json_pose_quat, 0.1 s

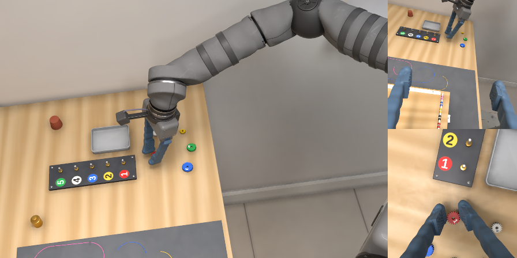R 638 9 37, 12 23 -97, 89 -46 1, 20. L 367 318 261, 50 -66 -56, -77 -63 5, 124. Camera 115 507 1193, 34 -44 -83, -83 -56 -4
{"right": {"position": [0.638, 0.009, 0.037], "rotation": [0.066, -0.846, -0.517, -0.114], "gripper": 0.020}, "left": {"position": [0.367, 0.318, 0.261], "rotation": [0.221, 0.803, -0.367, 0.415], "gripper": 0.124}}

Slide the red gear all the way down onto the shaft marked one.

{"right": {"position": [0.646, 0.017, 0.052], "rotation": [0.054, -0.896, -0.424, -0.120], "gripper": 0.015}}
